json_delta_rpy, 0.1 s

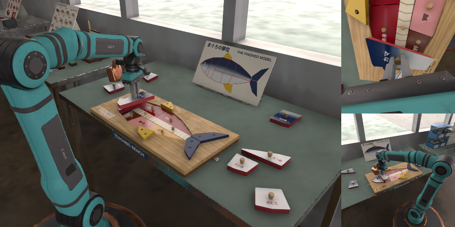R 515 86 93, 0 0 -100, -99 -13 0, 15. Base. Camera -371 -709 663, 72 49 -49, 55 -83 -3

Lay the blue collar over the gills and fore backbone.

{"arm": {"position": {"x": 0.6, "y": -0.8, "z": -2.8}, "grip": 0.00}}
